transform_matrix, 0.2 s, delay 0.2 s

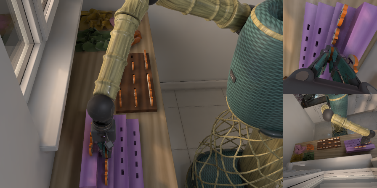R 732 234 131, 0 -1 -100, 100 -3 0, 7. Camera 669 877 1026, -7 -72 -69, -100 9 1
matrix: 0.031 1.000 -0.002 0.732 0.999 -0.031 -0.009 0.234 -0.009 -0.002 -1.000 0.131; gripper: 0.007

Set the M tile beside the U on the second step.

matrix: 0.031 1.000 -0.002 0.733 0.999 -0.031 -0.009 0.234 -0.009 -0.001 -1.000 0.122; gripper: 0.000
